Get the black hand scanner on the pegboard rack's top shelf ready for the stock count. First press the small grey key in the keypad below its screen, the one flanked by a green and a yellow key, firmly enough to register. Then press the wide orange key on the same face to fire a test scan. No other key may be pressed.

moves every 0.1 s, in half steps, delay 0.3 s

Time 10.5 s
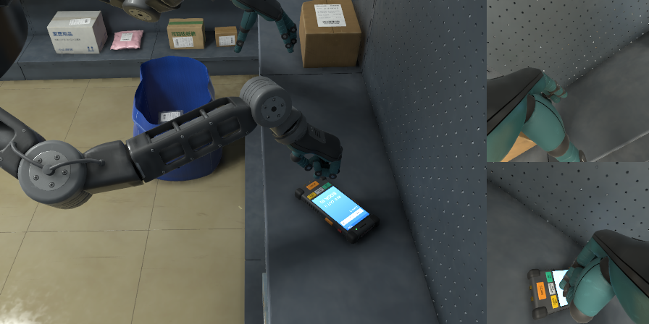C544 R531665412500600500600500501000t521544580i518548625m506543575r490540566e423628377 L506634480500600500400500500096t515512623i521394624m504394625r487393622e430631540

R504514499
R509530499
R508536501
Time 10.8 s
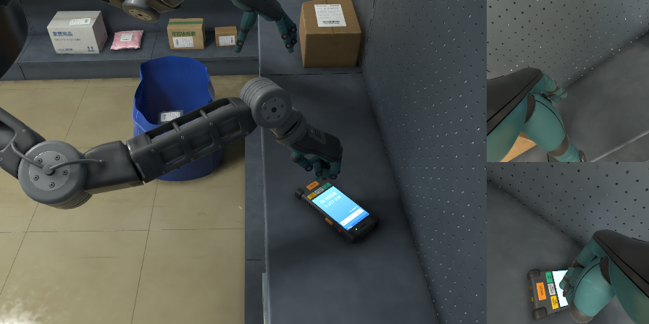C544 R531665412500600500600500501000t521544580i518548625m506543575r490540566e423628377 L506634479500600500400500500096t515512623i521394624m504394625r487393622e430631540

R506534500
R504528499e502498501
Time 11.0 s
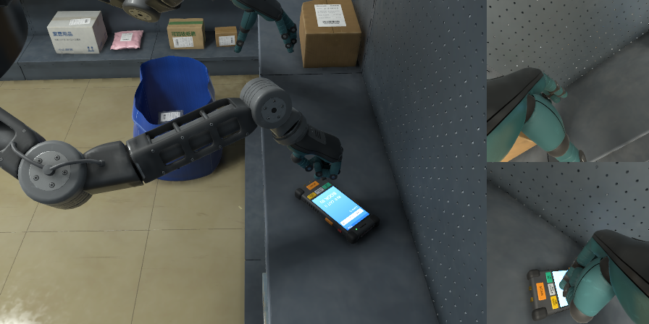C544 R532666412501600500600499501000t521544580i518548625m506543575r490540566e423628377 L506634479500600500400500500096t515512623i521394624m504394625r487393622e430631540

R501522498e502494494
R501514498
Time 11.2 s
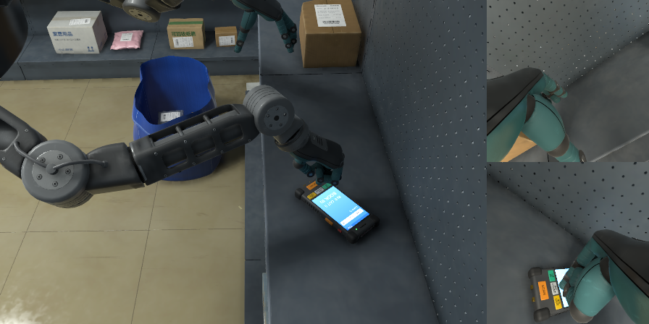C544 R532670412500600500600500501000t521544580i518548625m506543575r490540566e423629379 L506634480500600500400500500096t515512623i521394624m504394625r487393622e430631540

R500514500
R499512502
